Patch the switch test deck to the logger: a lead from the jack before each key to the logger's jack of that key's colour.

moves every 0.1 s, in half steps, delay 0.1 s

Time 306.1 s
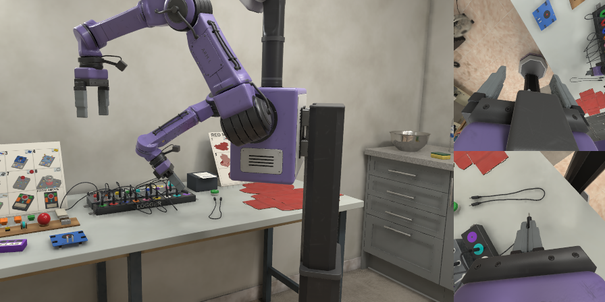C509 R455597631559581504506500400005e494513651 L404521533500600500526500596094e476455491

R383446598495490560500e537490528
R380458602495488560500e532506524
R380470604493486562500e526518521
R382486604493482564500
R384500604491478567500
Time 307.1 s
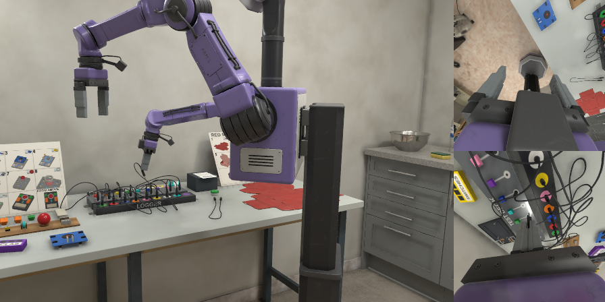C509 R410590671473596491533501405005e506520661 L404521533500600500526500596094e476455491

R491592527487472541500
R501566506491482523500
R507540491
R510514483e517512506
R512506479
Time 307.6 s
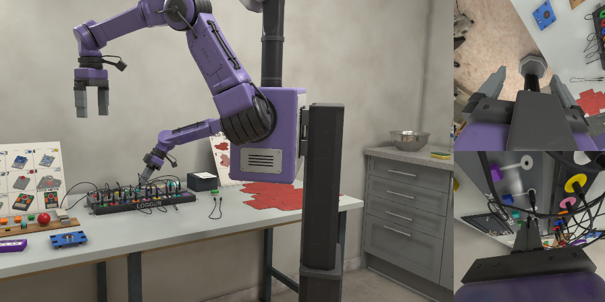C509 R407605677451584476549503413005e508533660 L404521533500600500526500596094e476455491

R510506485
R505510492
R502516498
R500520500
R500516500
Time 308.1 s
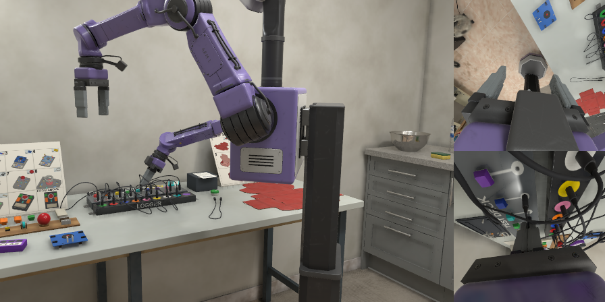C509 R408607674451584475549503413005e510534661 L404521533500600500526500596094e476455491

hold
hold
hold
hold
R500518500
R500532500
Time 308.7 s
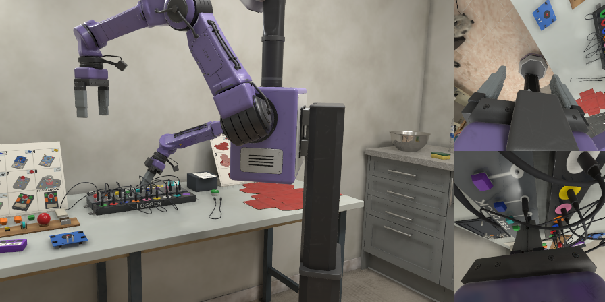C509 R408609674451583475549503413005e510535661 L404521533500600500526500596094e476455491

R500542500
R500544500
R500542500
R500532502
R500516502
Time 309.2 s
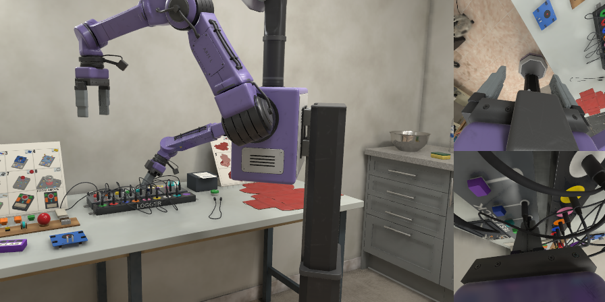C509 R408611674449582475549504413005e509537659 L405520532500600500527500596094e476455491

R500500502
R500496502
hold
hold
R500496500
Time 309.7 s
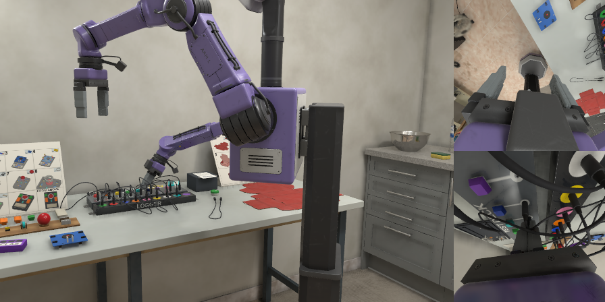C509 R408611674451584475549502413005e509536660 L404521533500600500526500596094e476455491

hold
hold
R498504500
R498514500
R498526500
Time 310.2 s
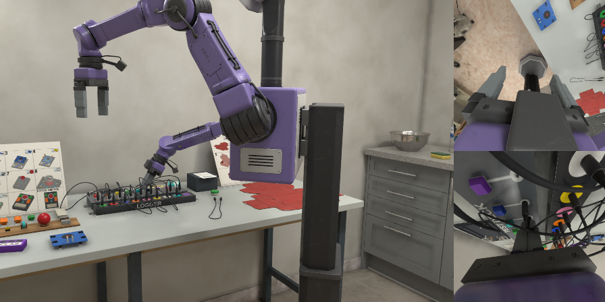C509 R408611674452584475549503413005e509536660 L404521533500600500526500596094e476455491

R498536500
R498540500
R500536502
R500518502
R500502500
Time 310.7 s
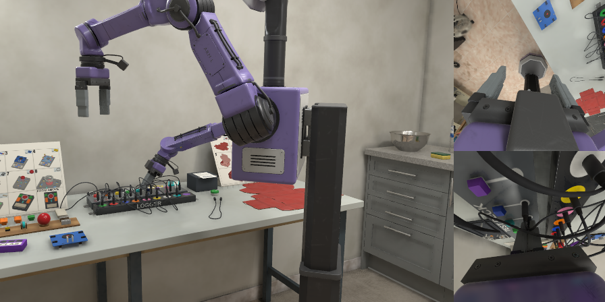C509 R408611674448582475548504413005e508537659 L405520532500600500527500596094e476455491

R500498500
hold
R498498500
hold
hold
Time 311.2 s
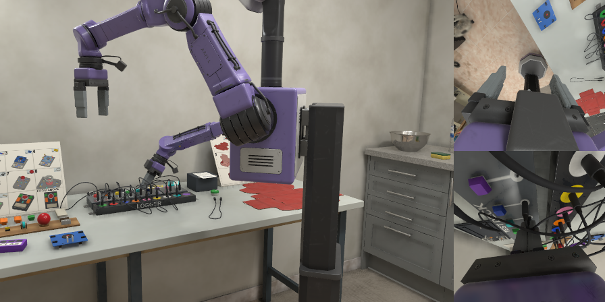C509 R408611674451584475549503413005e509535660 L404521533500600500526500596094e476455491

hold
R498498500500500500514
hold
hold
hold
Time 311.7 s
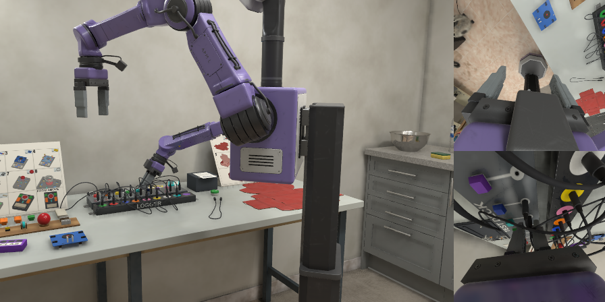C509 R408611674451584475549503413019e508535660 L404521533500600500526500596094e476455491

R508490503
R520470504e532488520
R540450504505490492500
R566436501515474475500
R591434498526460461500
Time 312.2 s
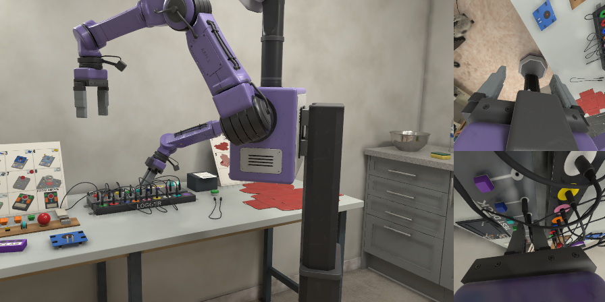C509 R410607674452584475550503413019e512533662 L404521533500600500526500596094e476455491

R611442496535452454500
R626454492541448452500
R638466489543448454500e564462523
R645478484547448459500e574474522
R649488482548450463500e582482521
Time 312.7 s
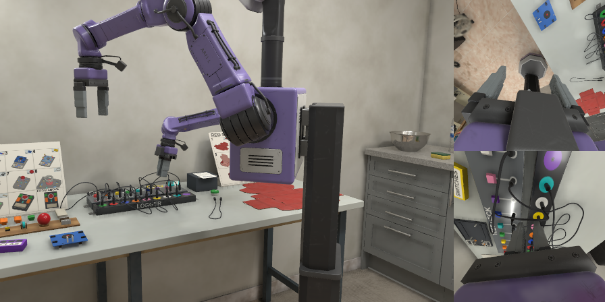C509 R432596673485598488576503435019e521522667 L404521533500600500526500596094e476455491

R649498480550450467500e583488515
R647508480549450471500e587496512
R645518480551450475500
R639530479553450478500
R631540480556450482500
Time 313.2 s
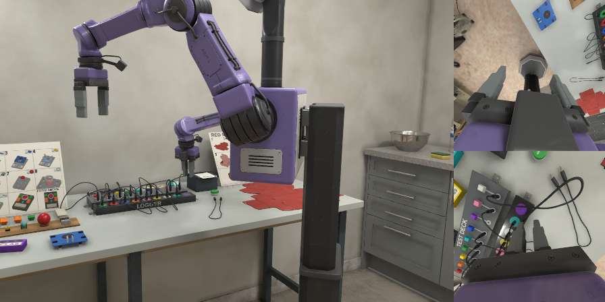C509 R463595669505597522594502466019e540520671 L404521533500600500526500596094e476455491

R621550481558448486500
R605558481555450492500
R584560483551454497500
R560554488542462501500
R537542492530472501500
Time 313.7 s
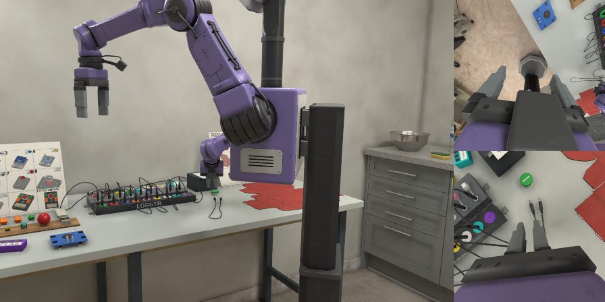C509 R487606666498580560600500502019e553523670 L404521533500600500526500596094e476455491

R519528496518482502500
hold
R504506498504496500500
R500500500
hold
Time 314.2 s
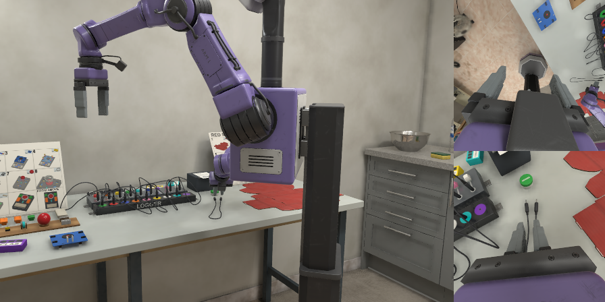C509 R492612665489571570599500516019e552525670 L404521533500600500526500596094e476455491

hold
R494508519512502501497
R488516537524504505500
R484524551536506506500
R482526552536506506500e436532497
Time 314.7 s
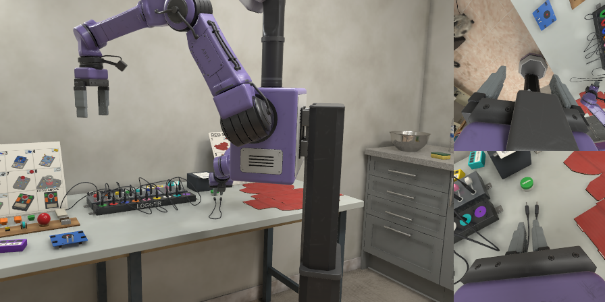C509 R491613667489567574599500515016e549526670 L404521533500600500526500596094e476455491

R485532549526504505500
R489538543514502502500
R494538534
R497530524
R499520512
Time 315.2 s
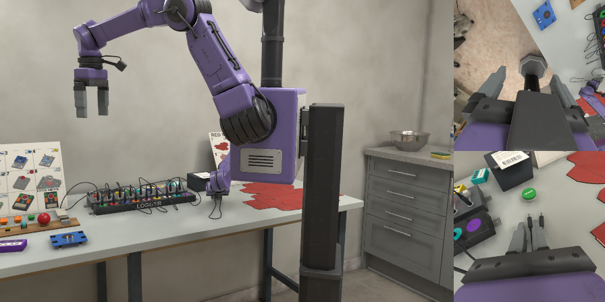C509 R489620677490553584599500512016e539531670 L404521533500600500526500596094e476455491

hold
hold
hold
R500498500500500500484
hold
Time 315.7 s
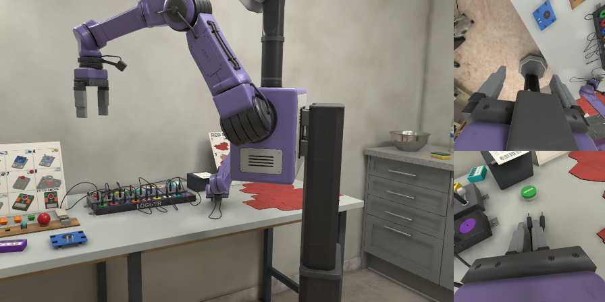C509 R488622679490553584599500513016e538532669 L404521533500600500526500596094e476455491

hold
hold
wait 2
R500476500496500500500
R498450502490500499500
R492414503472500497500
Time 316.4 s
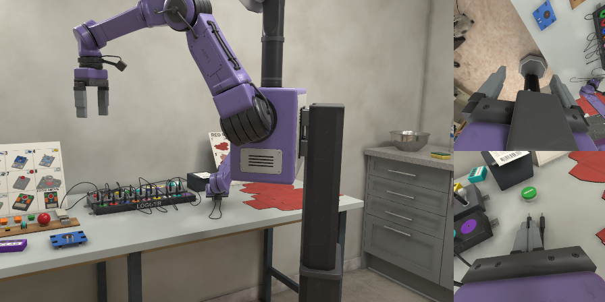C509 R488620679490554584599499513005e538531669 L404521533500600500526500596094e476455491

R484392502454500495500
R470380503438500493500
R457384503432500493500
R445396506428502492500
R435410507424502494500
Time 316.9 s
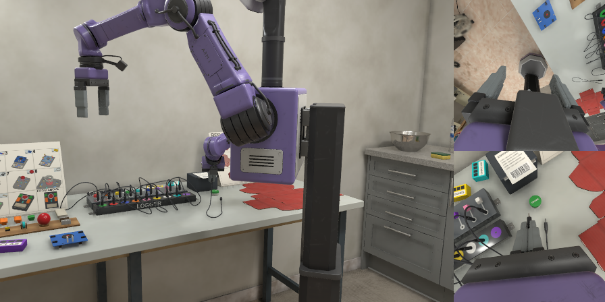C509 R483598680493580559599500512005e560522669 L404521533500600500526500596094e476455491

R427428508422506493500
R424444510420508495500
R424464510420512497500
R426482512420516499500
R432508513421522503500
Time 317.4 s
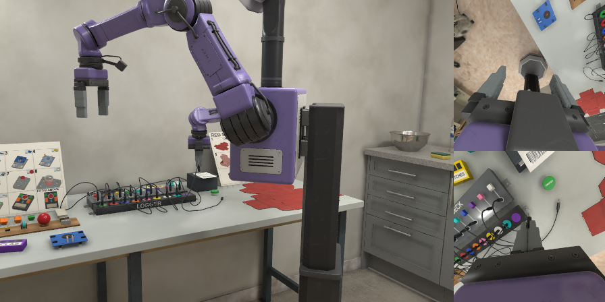C509 R468586682499600507600501506005e554519670 L404521533500600500526500596094e476455491

R442532516425526506500e411508502 Le498500500
R456564517429532508500
R470588519434536511500
R484598516451536511500
R495592511467530508500
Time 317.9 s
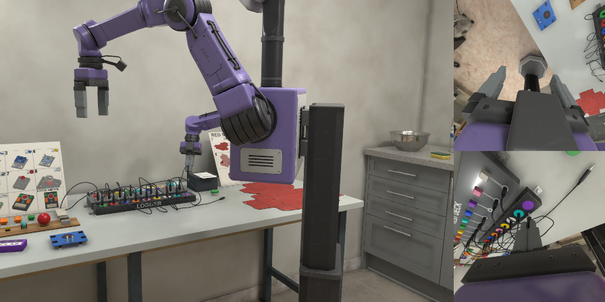C509 R458595685490589456599503485005e535521670 L404521533500600500526500596094e476455491

R500566496483520504500
R504538480
R501514470
R500504466
R499504476
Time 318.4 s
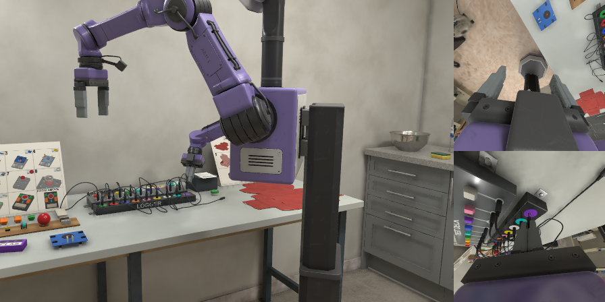C509 R457606683482584449596504473005e531526669 L404521533500600500526500596094e476455491

R500508486
R500516496
R500520500
R502516500
hold
